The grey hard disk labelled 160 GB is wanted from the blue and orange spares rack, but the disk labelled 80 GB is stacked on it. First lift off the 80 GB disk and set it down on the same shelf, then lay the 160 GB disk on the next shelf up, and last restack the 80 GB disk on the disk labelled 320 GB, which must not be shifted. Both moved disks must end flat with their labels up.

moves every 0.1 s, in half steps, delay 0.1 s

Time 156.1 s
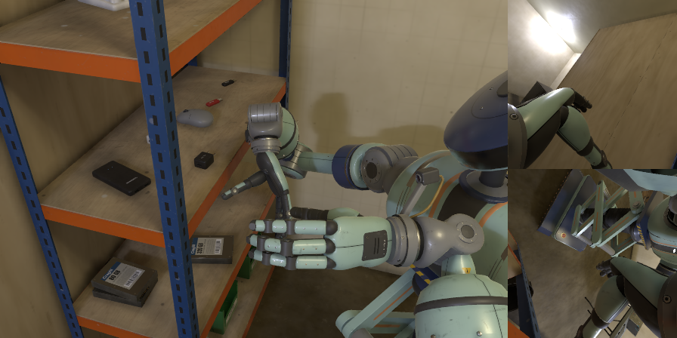C534 R499667450444552436580552471096t516479620i523625614m504622623r486623614e530682534 L509600369412517545547540578096t515512623i521394624m504394625r487393622e574648302

R494586514487526477500
R491590519487528479500
R488590522487530483500
R485588526488532487500
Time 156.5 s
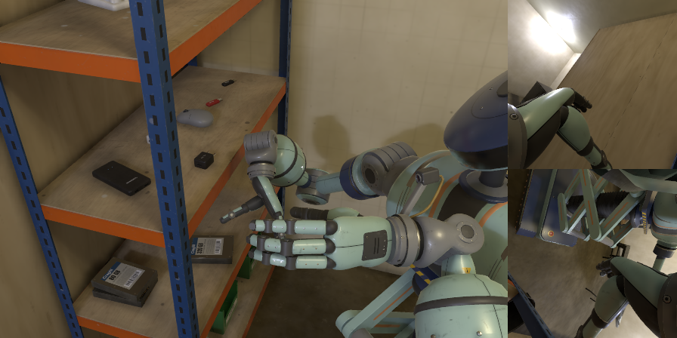C534 R496686454441555442580534450096t516479620i523625614m504622623r486623614e545702530 L509600369412517545547540578096t515512623i521394624m504394625r487393622e574648302

R483584528490534488500
R480580529493536490500
R476576530493536492500
R471570530493536492500
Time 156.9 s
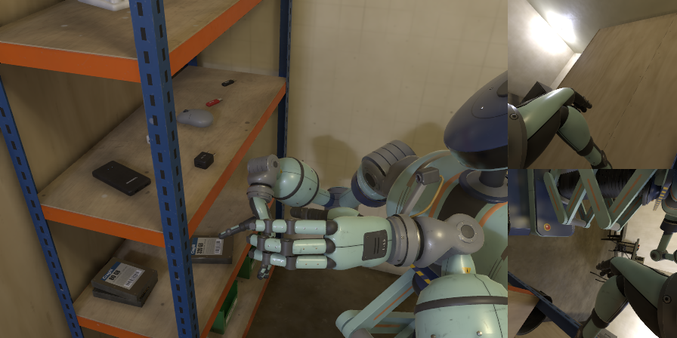C534 R492704460432557454567523429096t516479620i523625614m504622623r486623614e564714524 L509600369412517545547540578096t515512623i521394624m504394625r487393622e574648302

R471562528493532492500
R472554525496528493500
R473546523496526495500
R476534518496520495500
